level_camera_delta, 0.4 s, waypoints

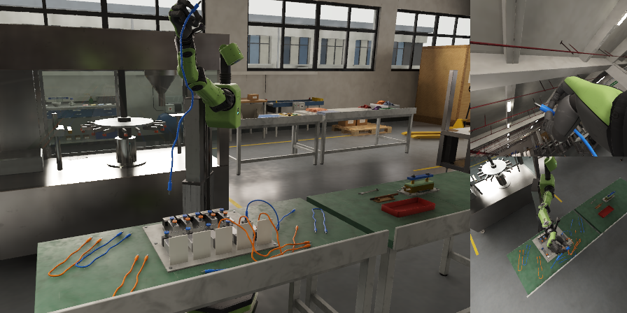R -125 -157 1223, 58 -8 -81, -63 -68 -39, 0, tips 18 37 106, 19 56 108, 6 45 62, -10 44 55. Base. Camera 1629, 0 24 97, 100 -1 0

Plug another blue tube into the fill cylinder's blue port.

R566505525495471519501t503525483i507474475m500500500r500500500 B500500500
